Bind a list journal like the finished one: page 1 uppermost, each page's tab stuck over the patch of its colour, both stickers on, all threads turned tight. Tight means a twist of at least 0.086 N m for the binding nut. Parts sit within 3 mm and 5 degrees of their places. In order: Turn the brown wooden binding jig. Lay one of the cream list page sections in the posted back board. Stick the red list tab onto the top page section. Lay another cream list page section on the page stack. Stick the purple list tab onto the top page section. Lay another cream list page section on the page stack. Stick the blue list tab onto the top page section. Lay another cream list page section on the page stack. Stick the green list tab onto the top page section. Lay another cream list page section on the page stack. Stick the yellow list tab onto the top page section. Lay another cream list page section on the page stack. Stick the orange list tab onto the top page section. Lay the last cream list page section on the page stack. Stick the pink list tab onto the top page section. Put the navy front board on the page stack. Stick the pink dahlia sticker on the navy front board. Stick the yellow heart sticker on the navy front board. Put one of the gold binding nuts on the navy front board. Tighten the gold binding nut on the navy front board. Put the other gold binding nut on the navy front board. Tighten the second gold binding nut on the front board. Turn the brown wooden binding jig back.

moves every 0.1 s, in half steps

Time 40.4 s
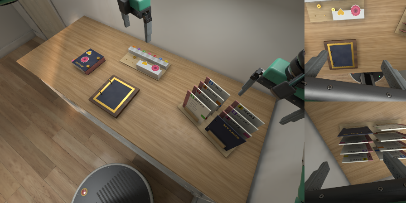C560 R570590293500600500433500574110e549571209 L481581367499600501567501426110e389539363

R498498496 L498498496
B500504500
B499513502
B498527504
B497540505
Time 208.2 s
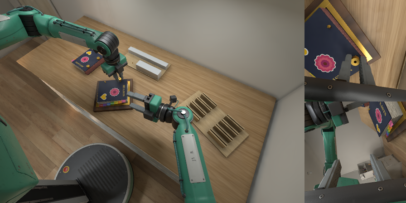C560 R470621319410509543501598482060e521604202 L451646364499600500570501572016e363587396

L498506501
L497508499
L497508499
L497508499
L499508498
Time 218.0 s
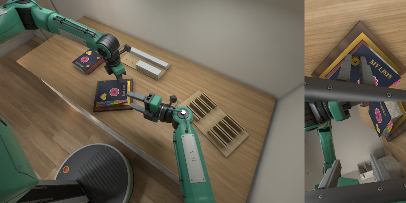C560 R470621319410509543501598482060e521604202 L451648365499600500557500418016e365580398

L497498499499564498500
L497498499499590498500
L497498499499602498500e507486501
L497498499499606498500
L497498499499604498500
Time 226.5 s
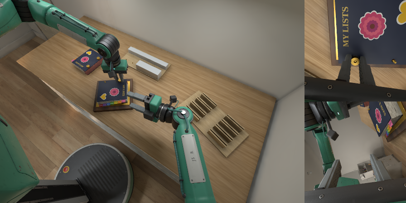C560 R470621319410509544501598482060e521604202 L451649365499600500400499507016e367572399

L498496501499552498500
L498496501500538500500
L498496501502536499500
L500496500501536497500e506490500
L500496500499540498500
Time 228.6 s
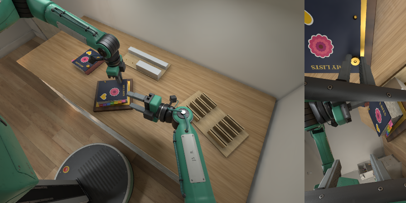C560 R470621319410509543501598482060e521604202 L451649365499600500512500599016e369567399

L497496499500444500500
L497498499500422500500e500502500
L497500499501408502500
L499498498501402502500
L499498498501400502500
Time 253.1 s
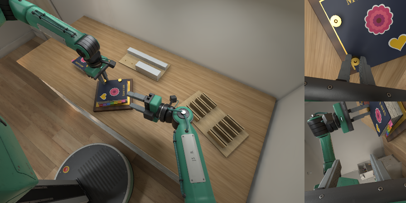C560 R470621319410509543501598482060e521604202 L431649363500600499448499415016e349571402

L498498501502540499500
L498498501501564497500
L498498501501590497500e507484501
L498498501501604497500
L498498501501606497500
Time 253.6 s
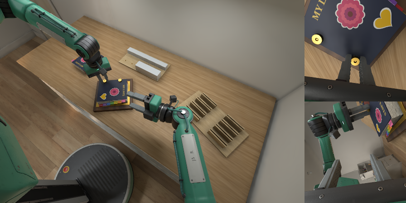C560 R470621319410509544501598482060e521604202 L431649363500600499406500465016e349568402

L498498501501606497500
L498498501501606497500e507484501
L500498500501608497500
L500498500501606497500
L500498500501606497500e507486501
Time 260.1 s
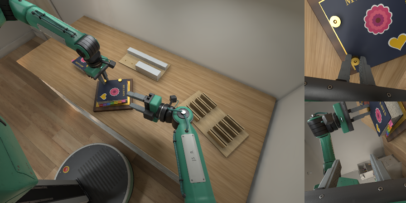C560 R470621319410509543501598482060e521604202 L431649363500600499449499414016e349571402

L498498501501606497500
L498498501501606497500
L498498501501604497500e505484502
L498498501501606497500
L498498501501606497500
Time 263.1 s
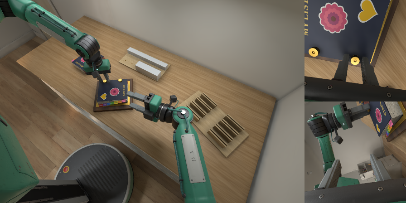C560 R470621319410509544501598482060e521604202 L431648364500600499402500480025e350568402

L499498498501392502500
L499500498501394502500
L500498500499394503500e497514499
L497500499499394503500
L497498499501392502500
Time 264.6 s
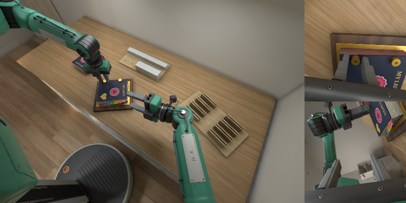C560 R470621319410509543501598482060e521604202 L431649364499600499600501502025e346580400

L499498498500430500489
L500498500500486500500
L499498498500540500500
L499498498501578497500
L499498498501596497495
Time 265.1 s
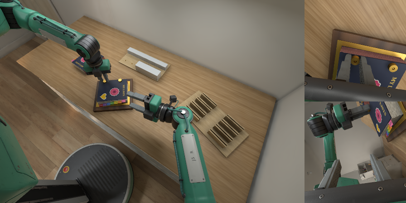C560 R470621319410509543501598482060e521604202 L431649364500600499600500501017e346580400

L499498498501604497500e508484503
L497498499499606498500
L497498499499604498500
L497498499501604497500e508480503
L497498499501604497500
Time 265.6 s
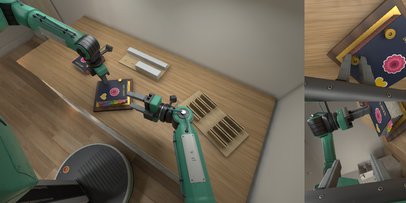C560 R470621319410509544501598482060e521604202 L431649364500600499558499419017e347575401

L497498499501604497500
L497498499501606497500
L498498501501602497500
L498498501500574500500e510484503
L498498501500548500500
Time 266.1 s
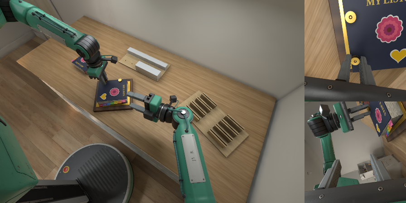C560 R470621319410509543501598482060e521604202 L431649364500600499475499403017e348572401

L498498501502538499500
L498498501502534499500
L498498501502534499500
L498498501499538498500
L498498501501562497500
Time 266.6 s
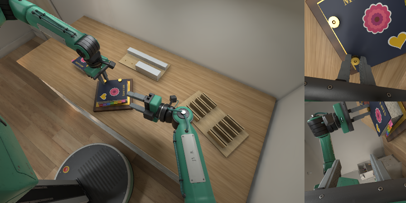C560 R470621319410509543501598482060e521604202 L431649363500600500446500416017e349571402

L498498501501588497500e509486501
L498498501502602499500
L498498501501604497500
L498498501501604497500
L498498501501602497500e507484501
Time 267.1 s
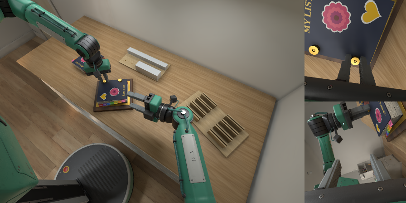C560 R470621319410509544501598482060e521604202 L431649363500600499400500493017e350568402

L498498501501588497500
L500498500501570497500
L500498500501542497500
hold
hold
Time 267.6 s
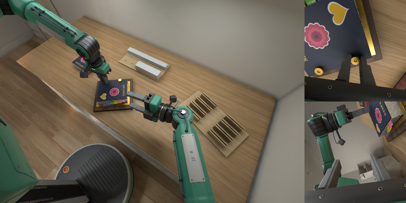C560 R470621319410509543501598482060e521604202 L431649364500600499410500543017e351566402

hold
L499498498500508500500
L499498498500516500500
L499498498500522500500
L499498498501526497500
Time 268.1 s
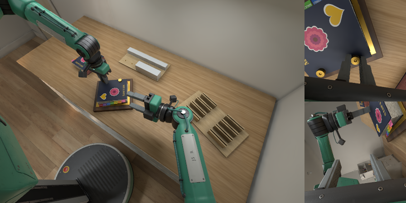C560 R470621319410509543501598482060e521604202 L431649364500600499414500550017e351565402

L499498498501526497500
L499498498499526498500
L497498499500528500500
L497498499500528500500e504492500
L499498498500526500500
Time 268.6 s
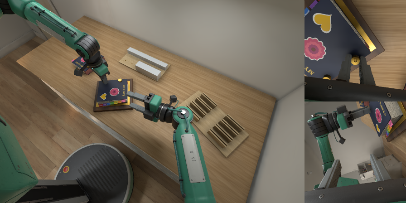C560 R470621319410509544501598482060e521604202 L431649364500600499429501570016e351564402

L499498498500528500500
L499498498501528497500
L500498500501526497500
L500498500500520500500
L499498498500514500500
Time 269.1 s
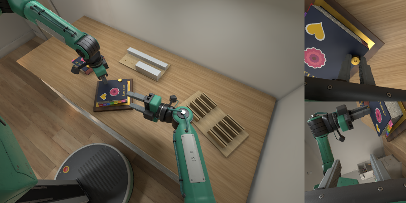C560 R470621319410509543501598482060e521603202 L431649364500600500447501585016e352564402

L499498498500496500500
hold
hold
hold
hold
L497498499499504498505
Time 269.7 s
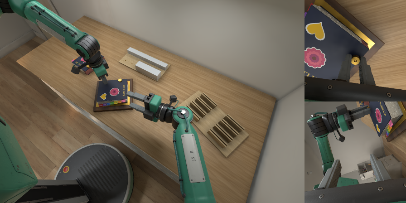C560 R470621319410509543501598482060e521603202 L431649364500600499447500585016e352564402

L497498499499510498500
L497498499502512499500
L499498498502512499500
L499498498500508500500
hold
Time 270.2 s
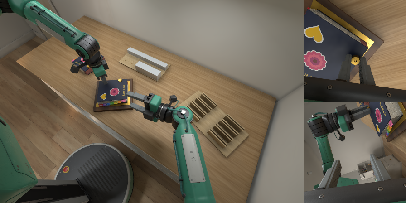C560 R470621319410509543501598482060e521603202 L431649364500600500454500589016e351564402

hold
R496504500493504494460 L497498499500500500514
R493510503487508488460 L497496499
R490520506474516478460 L499490498
R484530509464522470468 L498482501500502500500
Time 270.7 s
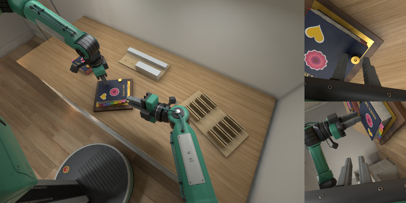C560 R469625320416525548510594467004e523599202 L431647364500600500454500589030e351563402

R482538509456528462500 L494470507500508500500
R482540509451530460500 L488462513500514500470
R484538509451530460500 L479466528500524500500
R485538506451530460500 L472480542500534500500
R486538503448532459500 L466504549500540500500
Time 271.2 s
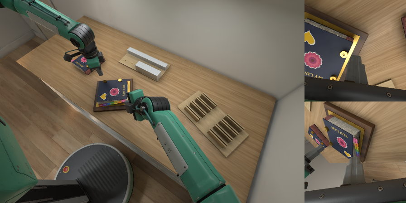C560 R464636322447572544524563426000e532576213 L426641371500600500474500597000e344559403

R486538503448532457500 L465526547501540497500e462498498
R488536503449532456500 L473532535501530497500e473504498
R489534500449534456500 L483526522502520499500
R491530499453532459500 L493514509500510500500
R490526497457528464500 L496504502
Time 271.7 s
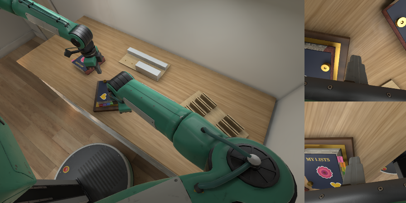C560 R462645323489598514514515402000e528561247 L422647378500600499495501600000e338560402

R490516497467520472500 L499498498
R492510497478512483500
R498504494490506491500
hold
hold
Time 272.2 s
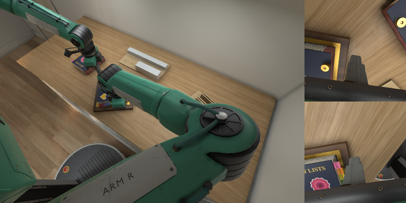C560 R461647323500600500506500400000e522559261 L422647378500600499494501600000e338560402

hold
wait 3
R500500496
hold
hold
hold
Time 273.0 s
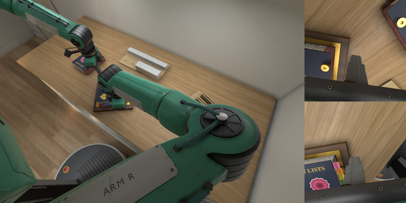C560 R461648323500600500507500400000e522559261 L422647378500600499494501600000e337560402

R499508498 L498508496
R499522498 L498522496
R500536500 L500536496503500501500
R500544500501500502500e493524509 L500542496
R499544498e493522509 L500544496
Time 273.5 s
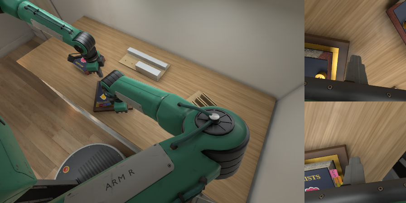C560 R461656323500600500507500400000e521563262 L422656378500600500494500600000e339564402

R499536498500500500500e494524507 L499536498
R499524498 L498526496
R499518498 L500516496
R500508500 L500506494
R500502504 L499502492
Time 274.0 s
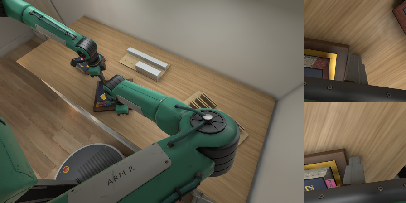C560 R461661324500600500507500400000e520567263 L422661377500600501494499600000e341567402

R502498510500496500500 L497498486500496500500
R505498513500490500500 L494498481500492500500
R510498513500484500500 L489498479500486500500e500500500
R516498517500482500500 L484498476498480501500e500496500
R519498520503478501500 L483498475498478501500e496500500
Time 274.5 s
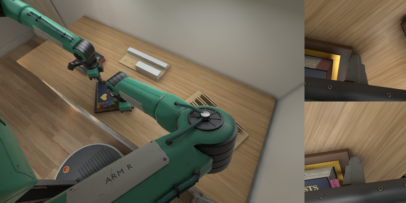C560 R463661327500600499519499402000e519567265 L419661373500600501482499598000e340567402

R517498521503476501500 L485498474498478501500e493508499
R517498521502476499500 L485498474498476501500
R515498522502476499500 L486498471498476501500
R514498523503478501500 L486498471500478500500
R514498523503478501500 L487498469500478500500
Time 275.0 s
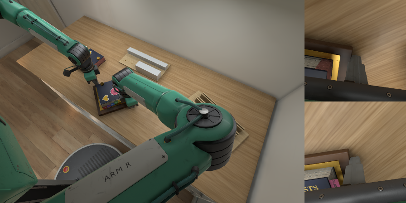C560 R468661332499600499539499408000e519566266 L415661368500600501462499593000e337569402

R512498523503476501500 L489498468498476501500
R510498524502476499500 L490498470498476501500
R508498525502476499500 L490498471498476501500
R508498525503476501500 L492498469498478501500
R508498525503476501500 L493498468497478499500
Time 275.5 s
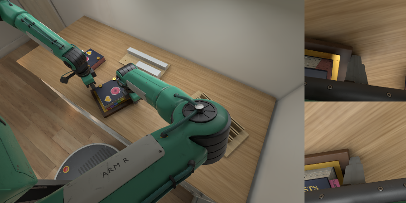C560 R471661338500600499558499418000e517566268 L412661361499600501443499582000e336571401

R506498526503476501500 L495496467497476499500
R504498526503476501500 L496496469498476501500
R504498524503478501500 L497496471500476500500
R502498525503478501500 L499496470500478500500
R502498525502476499500 L500496468500478500500
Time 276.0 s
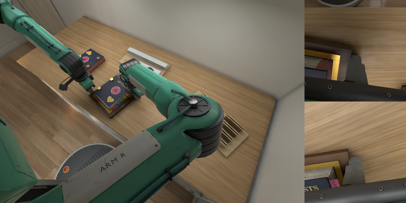C560 R473661344500600499574500432000e515567271 L410661355499600501427499568000e337574401

R502498525502476499500 L500496470498478501500
R499498524503478501500 L501496471497478499500
R499498518501484502500 L502496478499484498500
R500498511500490500500 L500496485500490500500e511500500
R504498500502494499500 L495496493500494500500e501494502
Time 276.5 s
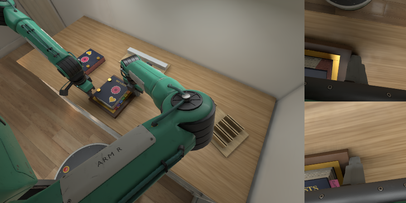C560 R473661349500600499583499444000e513567274 L410661350499600500418499557000e339576401

R508498494 L489498500
R508498493
hold
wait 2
L499498498
R501494497e500494500 L499492498
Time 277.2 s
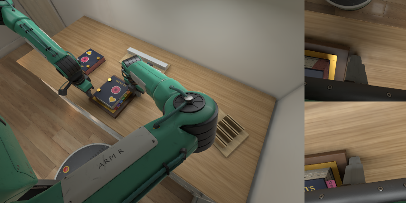C560 R474661348500600500583500444000e513567273 L409661350499600500418499557000e337575401

R501488497e499492503 L499484498
R501474497e502484499 L502468499
R500460496 L502448499500498500500
R507448491501498502500 L502428499500494500540
R518442482 L499414498500488500540
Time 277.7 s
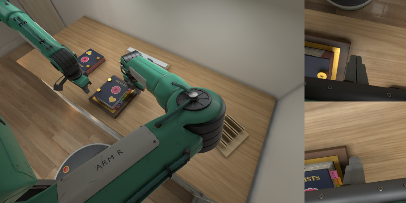C560 R475654348500600500583500445000e515562272 L409651351500600500416500555010e336570401

R535440470500496500540 L501404497500480500540
R554442458500492500540 L501400497500474500528
R565444447500490500540 L501414497500476500500
R569446446500490500535 L501440497500484500500
R570446445500490500500 L499466498501490502500
